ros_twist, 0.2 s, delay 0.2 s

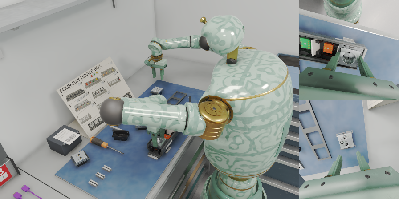R 601 -316 117, 0 -1 -100, 100 -2 0, 44. L 350 135 67, 1 1 -100, 1 100 1, 54. Base. Camera -121 884 904, 46 -69 -56, -86 -51 -8

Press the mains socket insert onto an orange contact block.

right_twist: {linear: {x: 0.000, y: 0.000, z: 0.000}, angular: {x: 0.00, y: 0.00, z: 0.00}}
right_gripper: {position: 0.044}
left_twist: {linear: {x: 0.000, y: 0.000, z: 0.000}, angular: {x: 0.00, y: 0.00, z: 0.00}}
left_gripper: {position: 0.067}
cmd_vel: {linear: {x: 0.000, y: 0.000}, angular: {z: 0.00}}
